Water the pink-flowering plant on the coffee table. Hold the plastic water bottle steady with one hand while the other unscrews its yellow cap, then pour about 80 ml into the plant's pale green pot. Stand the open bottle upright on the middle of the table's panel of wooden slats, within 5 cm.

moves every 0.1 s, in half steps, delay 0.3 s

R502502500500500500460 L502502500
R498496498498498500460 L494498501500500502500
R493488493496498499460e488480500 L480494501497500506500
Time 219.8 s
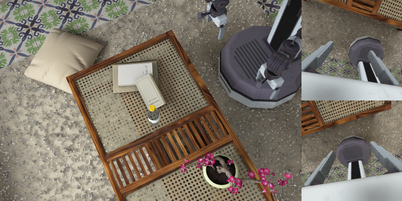C567 R554872498500600500458500591104e532788550 L606877418500600500458500591104e657829472

R482474487492494497460e475458506 L457486501494500511500
R475462480489492494463e464436509 L435478502491500519500
R464446470483488493500e455414513 L411470502488500524500
R457434463479484493500e458412520 L390462505485500530500
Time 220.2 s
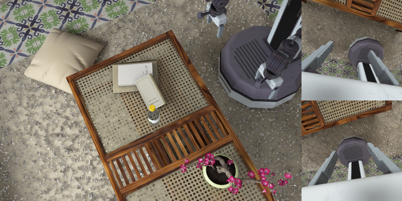C567 R552869496501600498456502590078e530785550 L602876418497600498458500591104e656829472

R452424458477482492500 L374454502483498534500
R452420456475482490500 L370452502482498536500
R452418456475482490500 L370450502482500536500
R450418456475482492500 L370450502482500538500
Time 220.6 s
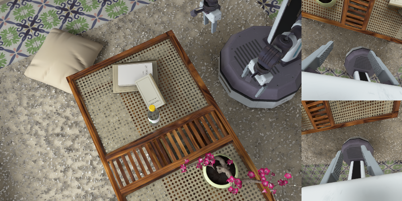C567 R543855488507598484447518583050e523770554 L578867418476596487457501590104e650829472

R452416456475482494500 L368448502482500540500
R454414456474484496500 L368448502484502540500
R458412457474484496500e489450517 L368446504483504542500
R460408457474484496500 L366444503483506544500
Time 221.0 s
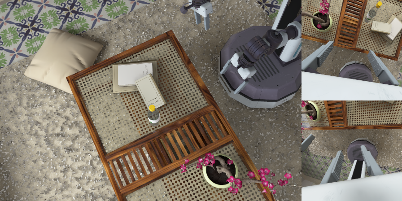C567 R534841481515594471440532573050e520762560 L556858418456587477457502590104e646829465

R462406460474484496500 L368444502483508546500
R464406460474486496500 L368440502484510548500
R464408460476486496500 L370440504484512550500
R464410460476486498500 L372440502482512548500
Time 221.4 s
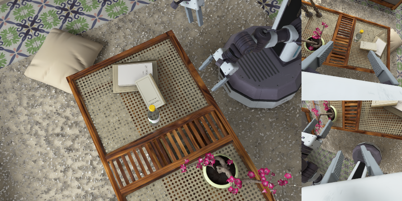C567 R526823472521588457434545559050e518754563 L530848418434569471460500591104e638828460

R467418462476488498500 L386446502483512544500
R472430469480490499500 L405452501486510538500
R479444478484492499500 L429464503489508529500
R488460484490494500500 L449474502491506521500
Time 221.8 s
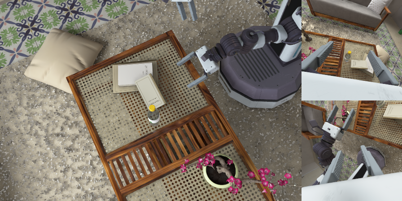C567 R518803464528578444430556543050e518748562 L503835419413539471468499595104e627826459

R495478491494498501500 L472486500494504511500
hold
L500500500500500502500
hold
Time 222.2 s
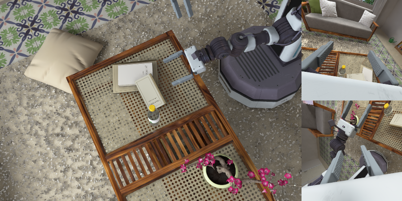C567 R515796461530574440428559537050e518744561 L493831419408527472471500596104e621824457

L502502500
hold
hold
R504504501 L502502498
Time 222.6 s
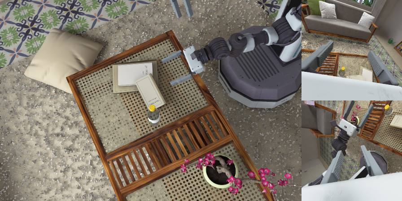C567 R515796461530574440428559537050e518744561 L493830419408526472471500596104e621824457

L504502499
hold
hold
hold
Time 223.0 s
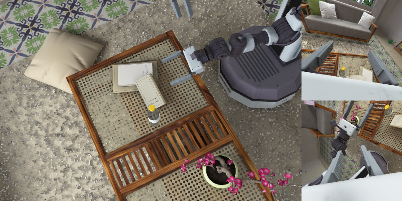C567 R515797461530574440428559537050e518745561 L493831419408526472471500596104e621824457

hold
R504504501 L502504500
R504512501e499508492 L502510500e491508503
R502520500e499516492 L502520500e491516503
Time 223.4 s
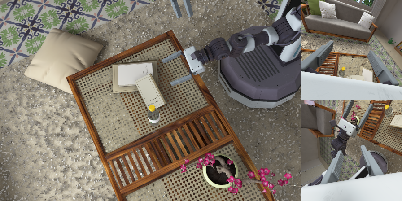C567 R515797461530574440428559537050e518745561 L493831419408526472471500596104e621824457

R502526500e499522492 L500528500e492524501
R502530500e499526494 L500532500e494530497
R504538499e499532494 L502538500e494538497
R504546501e499540494 L502544500e494544497
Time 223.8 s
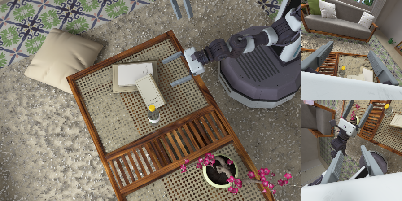C567 R515800461530574440428559537050e518748561 L493834419408526472471500596104e621827458

R504552501e501544494 L502552500e494546497
R502558500e501548494 L502558500e494546497
R502558500e501548494 L502558500e496544499
R502552500e501544494 L502552500e494544499
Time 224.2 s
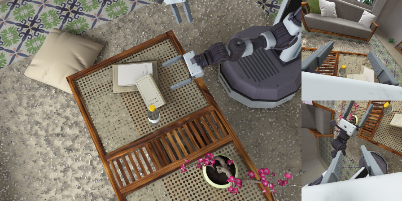C567 R516808461530574440428559537050e518757561 L493842419408526472471500596104e621835458

R504550501e499542494 L502548500e494544497
R502548500e499540494 L502548500e494544497
R502546500e499540494 L502544498e494544497
R502546500e499540494 L502544500e494544499
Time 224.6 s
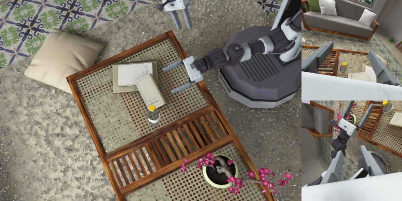C567 R515819461530574440428559537050e518767561 L493853419408526472471500596104e621844458

R504546501e499540496 L502546500e494544497
R504546501e499540496 L502546500e494544497
R502548500e499542494 L502548500e494544497
R502546500e499540494 L500546500e494544499
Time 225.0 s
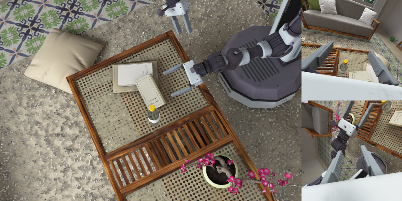C567 R515828461530574440428559537050e518775561 L493862419408526472471500596104e621853458

R502546500e499540494 L500546500e494544499
R502548500e499540496 L502548500e494544497
R502548500e501542494 L502548500e496544497
R502548500e499542494 L502546500e496544497
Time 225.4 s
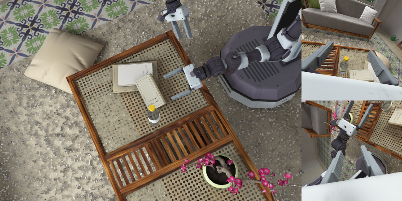C567 R515838461530574440428559537050e518784561 L493872419408526472471500596104e621862458

R502544500e499540494 L502544500e494544499
R504544501e499538496 L502544500e494544499
R504548501e501540496 L502550500e494544499
R502550500e501542496 L500548500e494544497
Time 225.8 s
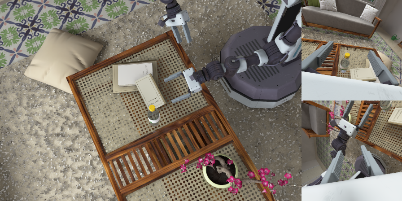C567 R515847461530574440428559537050e518793561 L493881419408526472471500596104e621871458

R502548500e499542494 L500548500e494544497
R502544500e499540494 L502544498e494544497
R502544500e499540494 L502544498e496544497
R502546500e499540496 L502546500e496544497
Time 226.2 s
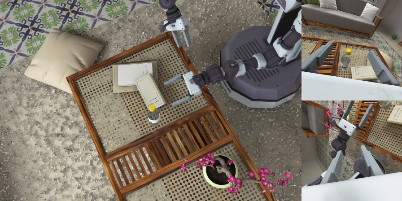C567 R515855461530574440428559537050e518802561 L493889419408526472471500596104e620880458

R502546500e499540496 L500546500e494544497
R502548500e501542496 L502548500e496544499
R502546500e501540496 L502544500e496544499
R502546500e499540496 L502546500e496544499
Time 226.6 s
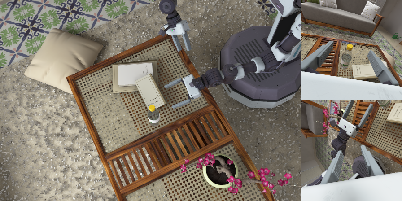C567 R515863461530574440428559537050e518811561 L493897419408526472471500596104e621889458

R502546500e499540496 L500546500e494544497
R502550500e501542496 L500550500e496544497
R502548500e501542496 L500546500e496544499
R502548500e501542496 L502548500e496544499
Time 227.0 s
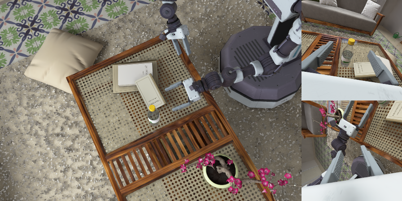C567 R515872461530574440428559537050e518820561 L493906419408526472471500596104e621898458

R502546500e501540496 L502546500e496544499
R502544500e499540496 L502546500e496544497
R502546500e501540496 L502546500e496544497
R502546500e501540496 L500546500e496544497
